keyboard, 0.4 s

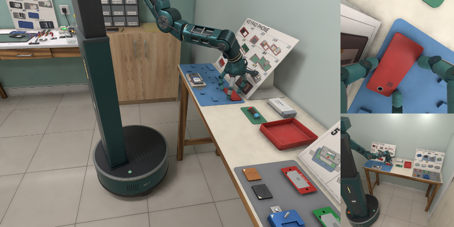R 291 462 819, 0 100 0, -99 0 -17, 72, tips 0 -43 154, 39 23 154, -39 23 154. Base. Camera 482, 1 59 81, 100 -2 0

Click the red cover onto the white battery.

> x17 thumb 0 13 -1 index -6 -3 1 middle 5 -3 1
